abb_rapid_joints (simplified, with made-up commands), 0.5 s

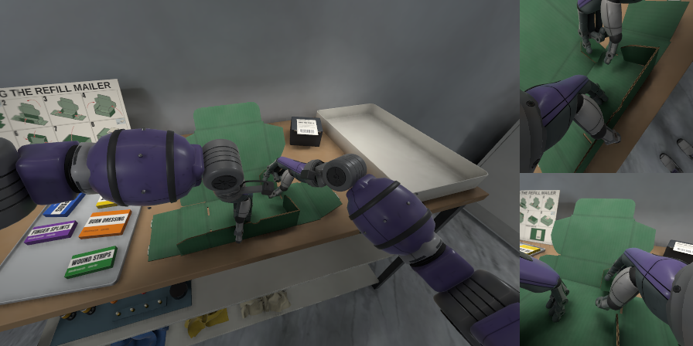R joints 57 31 -32 97 55 -52 26, 574 -60 55, 2 57 -82, 96 21 17, 25, tips 15 19 125, 15 73 125, 6 43 75, -10 40 66. L joints 109 27 -100 103 66 -72 70, 463 17 32, -35 6 -93, -91 19 35, 70, tips 15 -4 125, 21 -89 125, 4 -89 125, -12 -89 121. Torso joints 435. Base. Head -4 42. Camera 166 -5 474, 74 -5 -67, -7 -100 0
T_ROB_R: MoveAbsJ [56.7,31.0,-32.1,97.0,55.1,-51.8,26.3], v10, fine, tool0;
T_ROB_R: g_MoveTo 24.7;
T_ROB_R: Set_thumb [14.8,18.8,124.8];
T_ROB_R: Set_index [15.4,73.5,125.3];
T_ROB_R: Set_middle [6.3,43.4,74.5];
T_ROB_R: Set_ring [-10.1,40.3,65.9];
T_ROB_L: MoveAbsJ [109.3,27.1,-100.3,103.4,66.2,-71.7,70.1], v10, fine, tool0;
T_ROB_L: g_MoveTo 70.3;
T_ROB_L: Set_thumb [15.2,-3.6,125.0];
T_ROB_L: Set_index [21.1,-88.8,125.3];
T_ROB_L: Set_middle [4.4,-88.9,125.0];
T_ROB_L: Set_ring [-12.2,-89.2,121.3];
Set_torso [434.5];
Set_base [0.0,0.0,0.0];
Set_head [-4.0,42.0];

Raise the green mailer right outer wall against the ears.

T_ROB_R: MoveAbsJ [62.0,39.6,-26.3,97.4,68.6,-62.2,24.2], v200, fine, tool0;
T_ROB_R: g_MoveTo 25.3;
T_ROB_R: Set_thumb [14.9,18.7,124.8];
T_ROB_R: Set_index [15.0,74.3,125.3];
T_ROB_R: Set_middle [6.2,43.5,74.7];
T_ROB_R: Set_ring [-10.1,40.3,66.0];
T_ROB_L: MoveAbsJ [108.4,26.1,-101.0,101.2,67.6,-71.9,68.7], v20, fine, tool0;
T_ROB_L: g_MoveTo 76.0;
T_ROB_L: Set_thumb [15.2,-6.6,124.0];
T_ROB_L: Set_index [22.1,-106.3,121.9];
T_ROB_L: Set_ring [-12.3,-89.1,121.3];
